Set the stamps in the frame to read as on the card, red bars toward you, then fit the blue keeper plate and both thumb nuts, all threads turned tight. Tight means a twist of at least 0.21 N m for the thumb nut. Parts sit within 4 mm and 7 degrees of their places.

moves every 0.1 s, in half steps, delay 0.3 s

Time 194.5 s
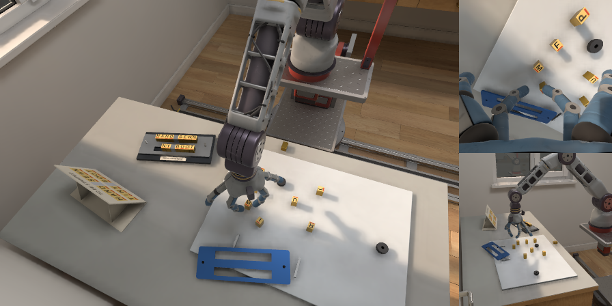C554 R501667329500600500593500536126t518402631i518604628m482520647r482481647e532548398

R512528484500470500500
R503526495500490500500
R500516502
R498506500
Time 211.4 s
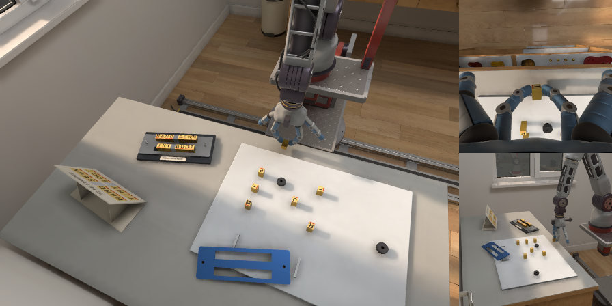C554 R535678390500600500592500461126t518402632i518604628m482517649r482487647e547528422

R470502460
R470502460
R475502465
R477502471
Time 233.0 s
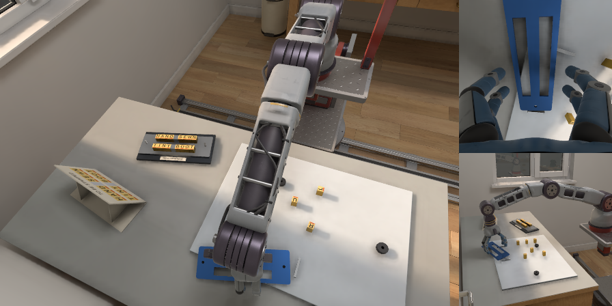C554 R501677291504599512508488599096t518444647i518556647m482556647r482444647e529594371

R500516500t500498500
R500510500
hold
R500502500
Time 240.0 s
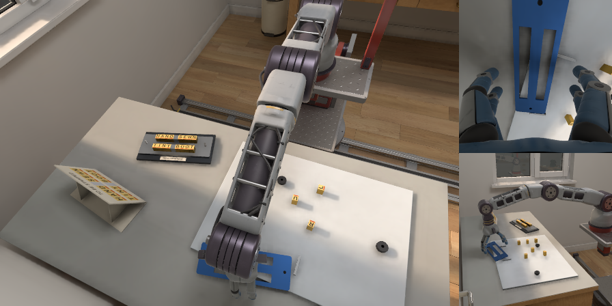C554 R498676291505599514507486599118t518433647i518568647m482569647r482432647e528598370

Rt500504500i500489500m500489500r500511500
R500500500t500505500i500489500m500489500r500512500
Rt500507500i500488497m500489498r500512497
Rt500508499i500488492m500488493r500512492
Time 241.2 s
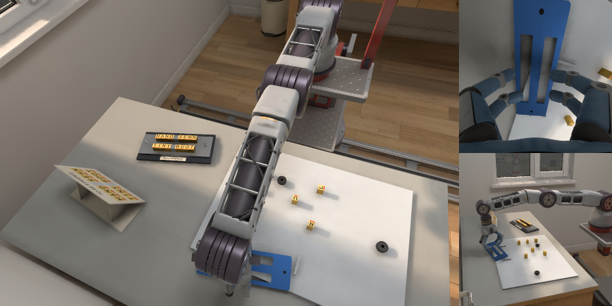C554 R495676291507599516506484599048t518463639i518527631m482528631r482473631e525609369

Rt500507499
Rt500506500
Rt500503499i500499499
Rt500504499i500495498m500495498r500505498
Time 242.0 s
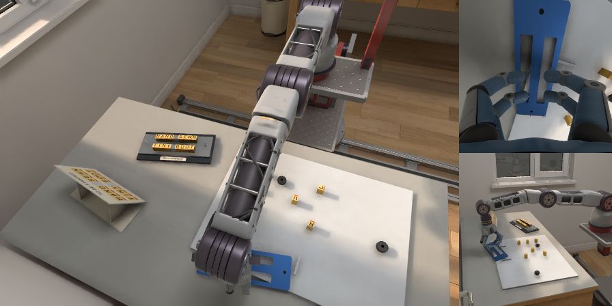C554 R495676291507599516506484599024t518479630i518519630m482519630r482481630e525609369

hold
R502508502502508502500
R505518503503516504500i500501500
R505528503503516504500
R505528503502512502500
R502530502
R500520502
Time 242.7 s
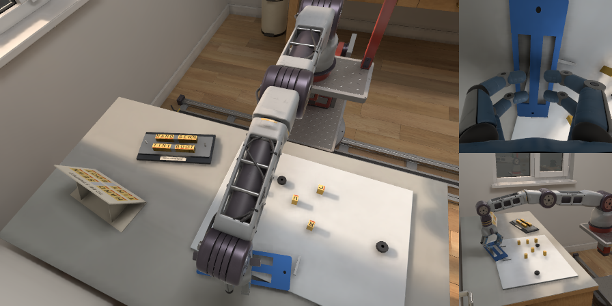C554 R496678291507598516512483598025t518479630i518520630m482520631r482480631e526609369

R500512500
hold
hold
hold
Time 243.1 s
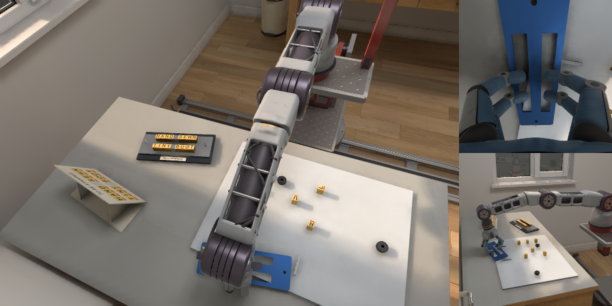C554 R496683292507598517517482597025t518479630i518520630m482520631r482480631e526610369

hold
R500504502
R500506502
R500508502
R500508500
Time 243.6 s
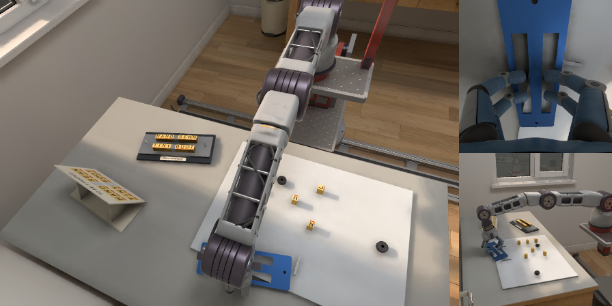C554 R496684292507598517517482597026t518479630i518520630m482520631r482480631e526611369

hold
R500500500t500500501
hold
Rr500499501
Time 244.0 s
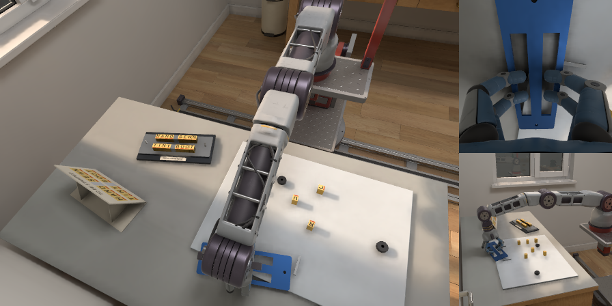C554 R496685292507598517517482597025t518479630i518520630m482520631r482480630e526610369

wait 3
Rt500503500i500497500m500497500r500503500
Rt500505500i500495500m500495500r500505500
Rr500505500
Rt500504500i500495500m500495500r500505500
R500502500i500495500m500495500r500505500
Rt500503500i500500501m500499500r500501500
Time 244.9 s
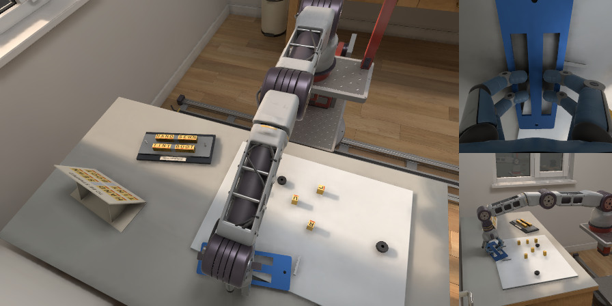C554 R496685292507598517517482597021t518482631i518518630m482518631r482482631e526610369

Rt500499499i500498498m500498498r500503498
Rt500501498i500494497m500494497r500506496
R500502500m500494497
Ri500495498
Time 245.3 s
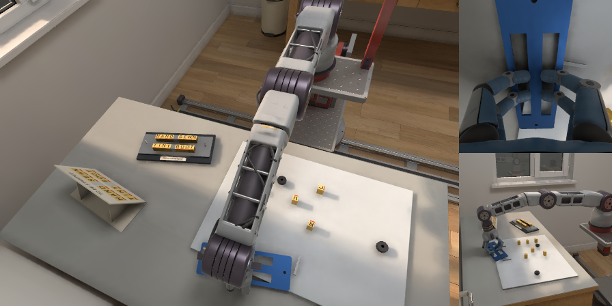C554 R496685292507598517517482597015t518485631i518516631m482516631r482485631e526610369

Rt500502499i500495497r500507497
Ri500494497m500494497
hold
R500502500
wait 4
R500496500
R500488500500496500500
R502482500498476500500
R506480497496452501500t500503498
R509484495496432501500
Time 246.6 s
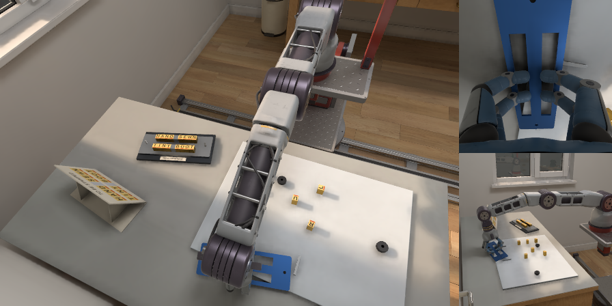C554 R496685292507598517517482597014t518484630i518515630m482515630r482485631e526610369

R511492494496422501500
R512498496494416499500
R514498496494414499500
R516498498495414497500
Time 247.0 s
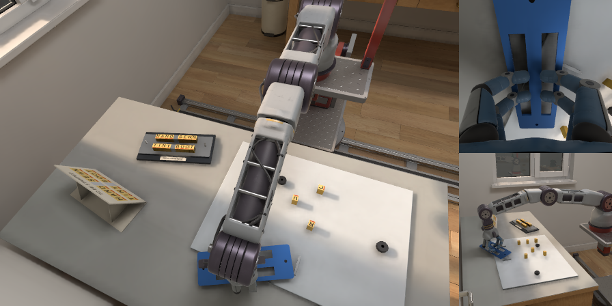C554 R498682291500599516480484597014t518484630i518515630m482515630r482485631e529602369

R518498499495414497500
R516498502495416497500
R519496503497416494500
R519498505497414494500
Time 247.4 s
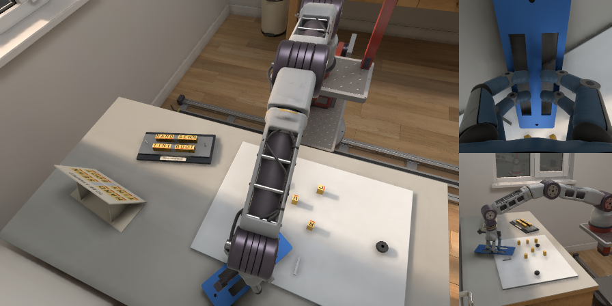C554 R500682290494599511433488573014t518484630i518515630m482515630r482485631e532593370

R519498505497414494500
R519498507499414494500
R520500509501414494500
R518498513501416494500
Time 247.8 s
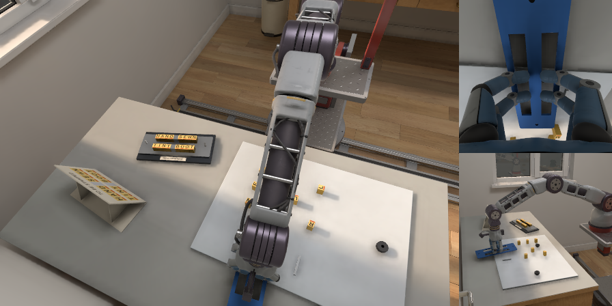C554 R504682291492600504403492521014t518484630i518515630m482515630r482485631e534584372

R516498514501416494500
R517498516503416493500
R514500514503420493500
R512500512503430493500
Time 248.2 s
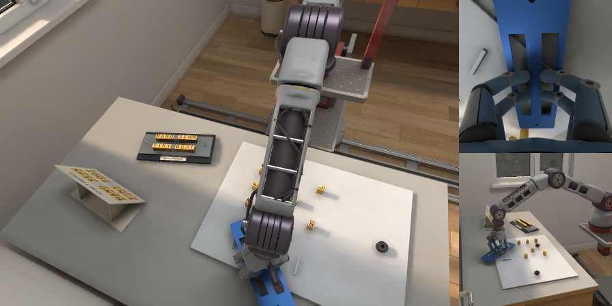C554 R508681293495600499408495460014t518484630i518515630m482515630r482485631e536578375

R508502513503444495500
R505504509502464498500
R503506504502480500500
hold
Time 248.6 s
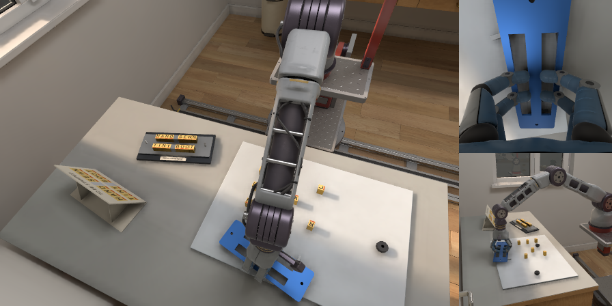C554 R511682296499600499444499417014t518484630i518515630m482515630r482485631e536575376

R502502500500498500500
hold
hold
hold
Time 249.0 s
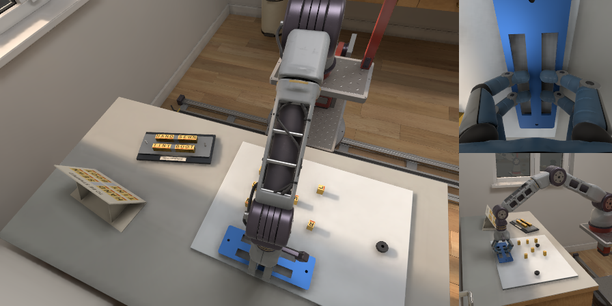C554 R511683297500600500461500408014t518484630i518515630m482515630r482485631e536575376

R500500500
R500504500
R500508500
R500510500
R500508500
R500500500
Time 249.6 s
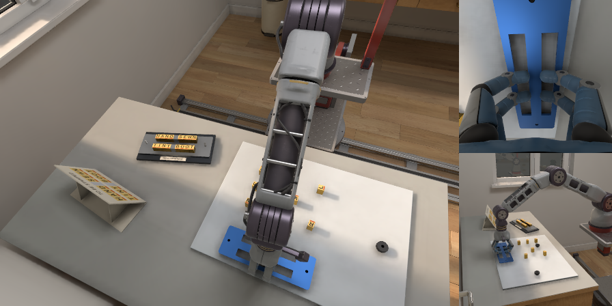C554 R512683297500600500461500408014t518484630i518515630m482515630r482485631e536575376

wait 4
Ri500495498
Rt500502499i500497499m500497499r500505498
Rt500501500i500499500m500499500r500501500
Rt500499500i500501500m500501500r500499500
hold
Rt500498500i500502500m500502500r500498500
Rt500497500i500503500m500503500r500497500
Rt500496500i500505500m500505500r500496500
hold
hold
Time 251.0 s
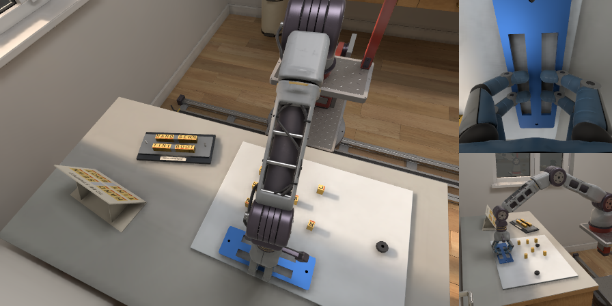C554 R512684297500600500460500408016t518483630i518515630m482516630r482484631e536576376

hold
hold
hold
R500490500
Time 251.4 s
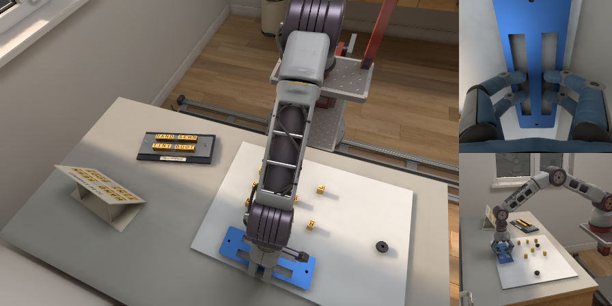C554 R512684297500600500460500408025t518479630i518520630m482521630r482480631e536576376

R500480500
R500468500
R500464500
R500466500
R500476500
R500488500
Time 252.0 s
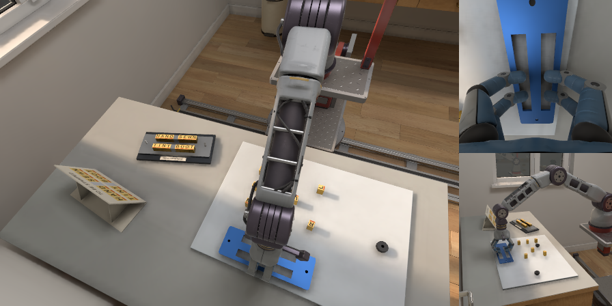C554 R512680297500600500460500408025t518479630i518520630m482521630r482480631e536574377

hold
hold
Rt500500501i500501501r500499500
Rt500494506i500506506m500506506r500493505
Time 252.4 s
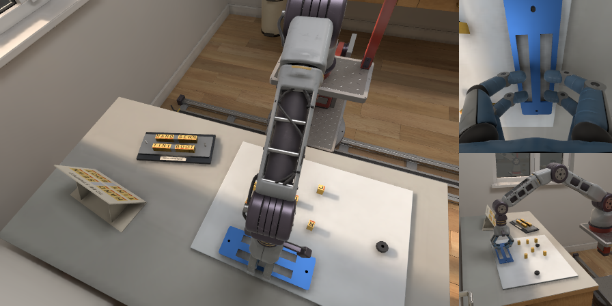C554 R512675297500600500460500408025t518479630i518520630m482521630r482480631e537571378

Rt500481514i500523515m500522515r500477515
Rt500462517i500541517m500541517r500459517
Rt500459511i500546510m500546510r500455510
Rt500470503
Rt500482498i500515498m500516498r500484498
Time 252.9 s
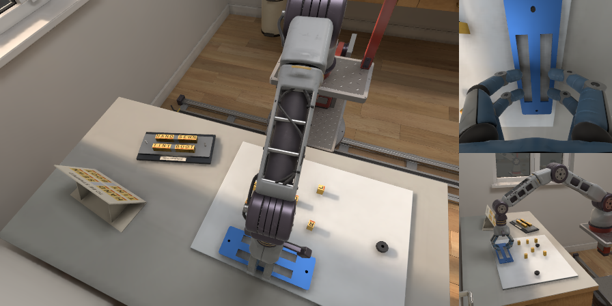C554 R512675297500600500460500408065t518460645i518541645m482541645r482458645e536571378

hold
Rr500498499
Rt500504500i500499500m500499500r500501500
R498496500t500508500i500495500m500495500r500505500
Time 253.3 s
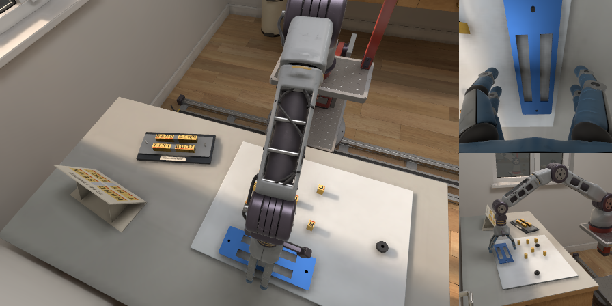C554 R512675297500600500460500408126t518427647i518573647m482573647r482427647e536571378

R498494500t500511500i500492500m500492500r500508500
R500498500t500510499i500490499m500490499r500510499
R502506500t500508499i500490499m500490499r500510499
R500508500t500503501i500491502m500490502r500510502
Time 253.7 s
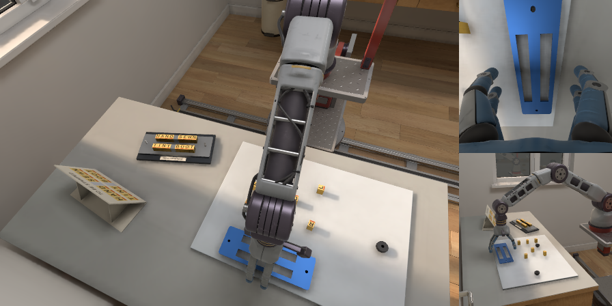C554 R511674297500600500460500408121t518433647i518570647m482570647r482430647e536571378

Rt500493500i500501500m500501500r500501500
Rt500496500i500499500m500499500r500501500
Rt500501500
Rt500505500r500502500
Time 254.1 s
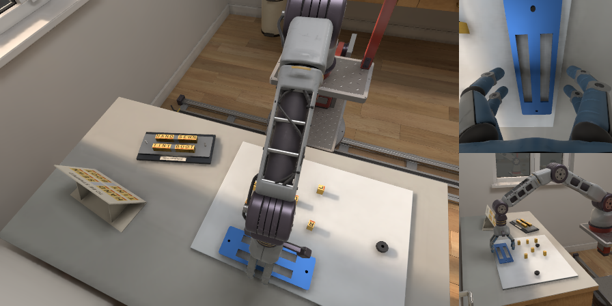C554 R511675297500600500460500408103t518439647i518559648m482558648r482442648e536571378

Rt500517501i500479501m500479501r500522501
Rt500502500i500500499m500500499r500500499
Rt500506500i500492500m500492500r500508500
Rt500493499i500510499m500510499r500489499
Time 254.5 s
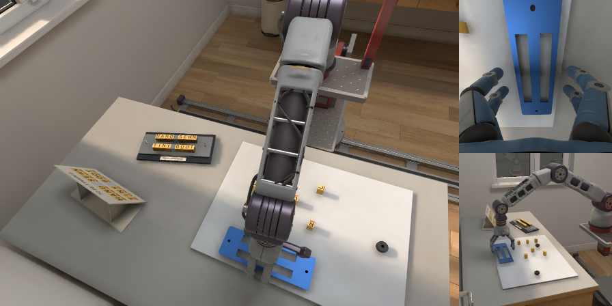C554 R511675297500600500460500408101t518441647i518558647m482558647r482442647e536571378

Rt500496499
hold
hold
hold
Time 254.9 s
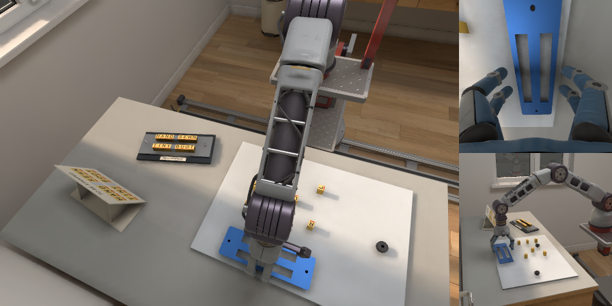C554 R511675297500600500460500408092t518445647i518553647m482553647r482447647e536571378

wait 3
R502504500t500503500i500498500m500497500r500503500
R502512500500498500500t500506500i500496500m500496500r500504500
R502520500t500511501i500487501m500487501r500513501
R502524502500498500500t500501500i500499500m500499500r500501500
R502524502t500502500i500495500m500494500r500506500
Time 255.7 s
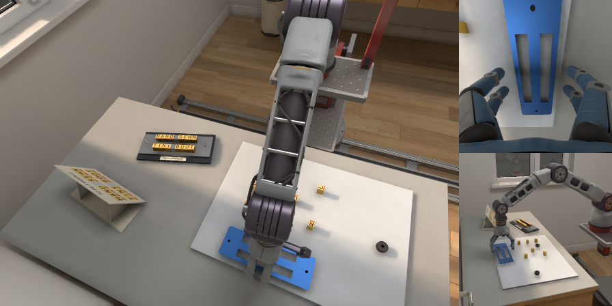C554 R512676297500600500461500408098t518443646i518557647m482556647r482443647e536572378

R500522500t500495499i500505499m500505499r500495499
R500516498t500497500
R500508500
hold
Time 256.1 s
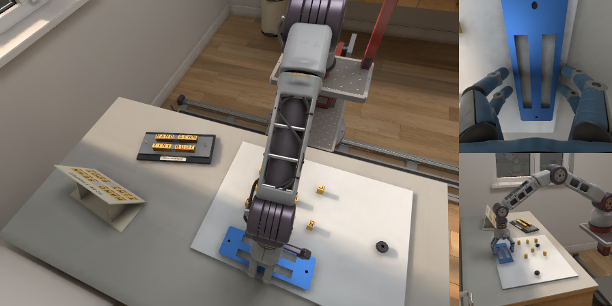C554 R512680297500600500462500408087t518448647i518551647m482551647r482449647e536573377

R500502500
hold
hold
Rt500505500i500498500m500498500r500502500
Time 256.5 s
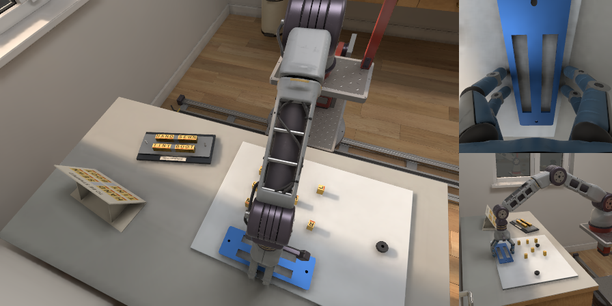C554 R512682297500600500462500408093t518445647i518554647m482554646r482446646e536575376

Rt500508500i500495500m500494500r500506500
Ri500491500m500491500r500509500
Rt500508500i500499500m500499500r500511500
Rt500506500r500506500
Rt500494500r500506500
Rt500499500i500489500m500489500r500508500
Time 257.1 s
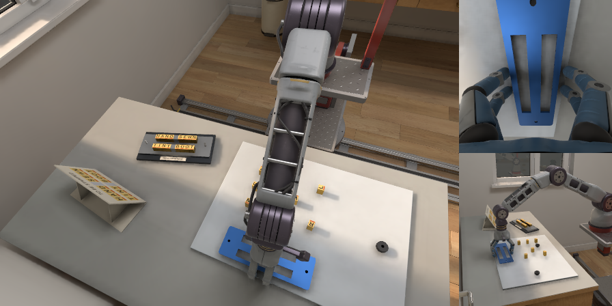C554 R512682297500600500462500408085t518452647i518553646m482552646r482451646e536575376

Rt500507500i500478500m500478500r500518499
Rt500517499i500469498m500469498r500526497
hold
Rm500472497r500523496
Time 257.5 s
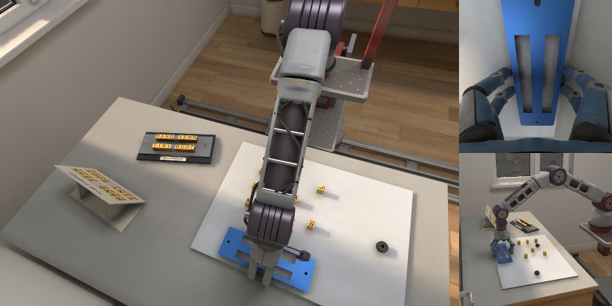C554 R512682297500600500462500408085t518452647i518553646m482552646r482457646e536575376

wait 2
Rt500508499i500474497m500474497r500522496
Ri500475498m500475498r500520497
Rt500507499i500476498m500476498
Rt500506499i500477498m500477498r500519497
R501500504
R501488504i500478498
R501470504
R500440502m500478498r500520497
R496420503500504500500t500509500i500481499r500522497
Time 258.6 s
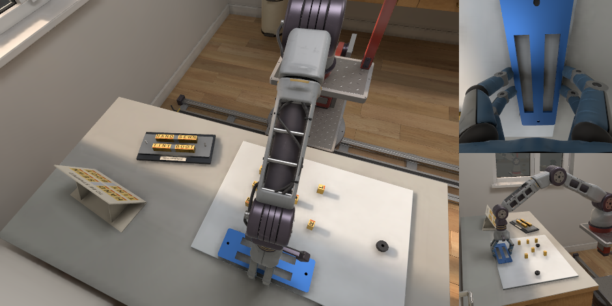C554 R512682296500600500461500408075t518458647i518550647m482549647r482459646e536575376

R483422521500520500500r500523497
R466440540500540500500t500510500i500481499
R450466558500558500500t500511499i500479498m500478498r500525496
R442486569500570500500
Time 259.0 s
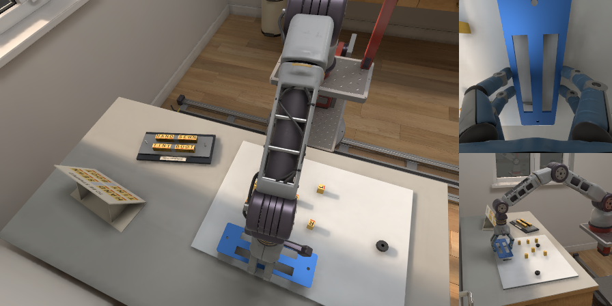C554 R512671297500600500461500408075t518456647i518547647m482547647r482457646e537569379

R436498574502574500500t500512499i500478498m500477498r500526496
R434498575502574500500
R435500577500572500500
R435498579500572502500i500479498r500525496
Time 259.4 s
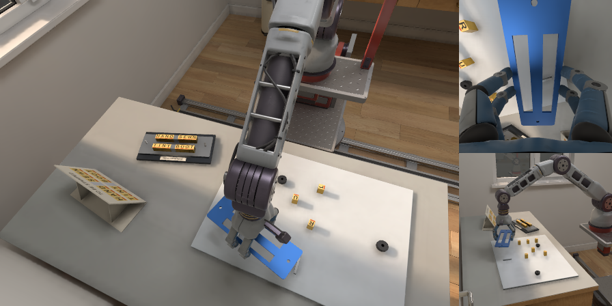C554 R502663308500600500429500429074t518457647i518547647m482547647r482457646e533559387

R433500581502574500500
R434498583502574500500
R434498583500572502500
R434498583500572502500
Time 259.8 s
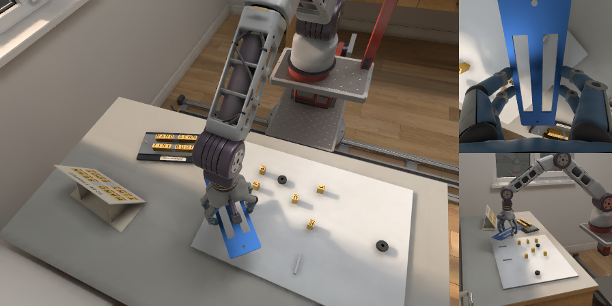C554 R486663326500600500402500482074t518457647i518547647m482547647r482457646e524552398

R434500585500574500500
R435498589500574500500
R437500590502572500500
R437498588502572502500
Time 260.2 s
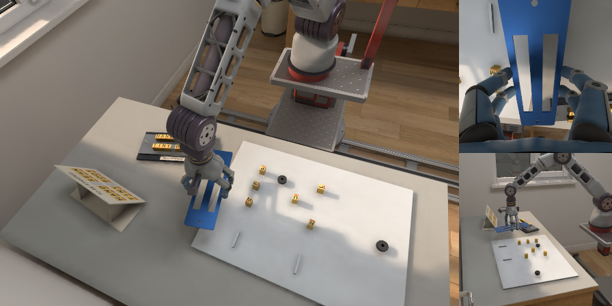C554 R474663341501600500404501528074t518457647i518547647m482547647r482457646e519549405

R439500590502572502500
R439498592500574500500
R439498592500574500500
R441500592500572500500
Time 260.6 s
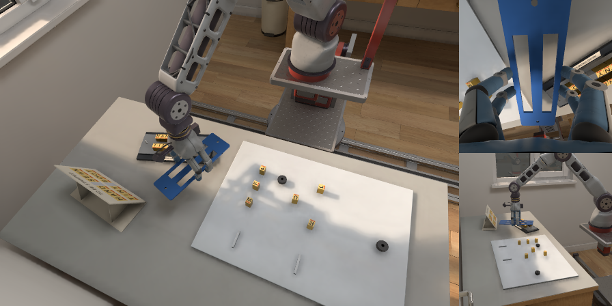C554 R458663362501600499437501578074t518457647i518547647m482547647r482457646e511545417

R447508589502568502500
R453520580502562502500
R470540553500542500500
R485552524500520500500
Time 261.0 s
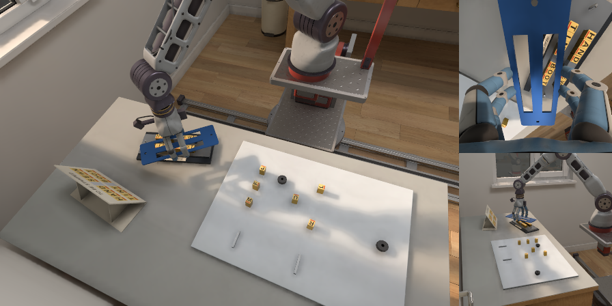C554 R446664381501600498486502599074t518457647i518547647m482547647r482457646e505544427

R497546507
R500532500
hold
R502504500
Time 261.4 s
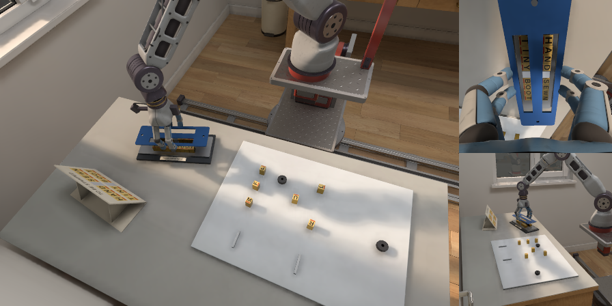C554 R440671391501600498512502599074t518457647i518547647m482547647r482457646e500547429

R502498500
hold
hold
hold
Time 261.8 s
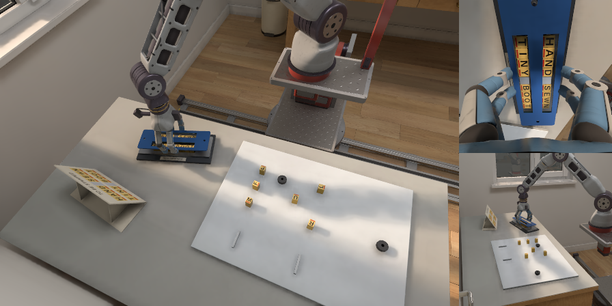C554 R440675391500600499512501599074t518457647i518547647m482547647r482457646e499549428

R498500498
R497502496500502500500
hold
R500504498498502500500
R500504500
R500506500
